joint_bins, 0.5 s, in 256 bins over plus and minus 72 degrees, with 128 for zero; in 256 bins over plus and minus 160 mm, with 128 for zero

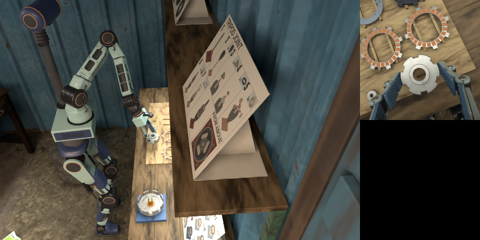R joints -48 51 -63 141 -68 -40 -89, 424 -72 904, 35 -9 -93, -25 -97 0, 77. Torso joints 421. Base. Camera 434 -1378 2135, 9 75 -65, 99 -14 -2

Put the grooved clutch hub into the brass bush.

158 129 119 120 111 116 123 117 128 128 128 128
